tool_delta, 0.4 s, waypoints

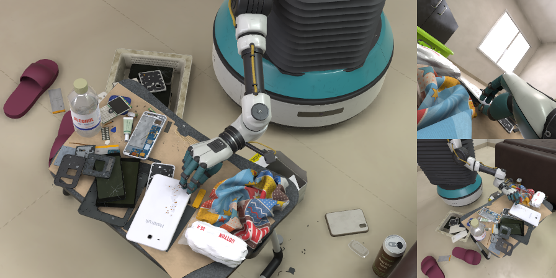R -9 1425 913, -55 69 -47, -53 -72 -44, 5, tips 16 32 125, 23 52 124, 5 54 124, -10 43 56, -22 42 51. Camera 1716, 2 80 60, 100 -3 0

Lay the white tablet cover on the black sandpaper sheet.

R499497500502500500495t500499500i501500500m501500500r500500500l500500500
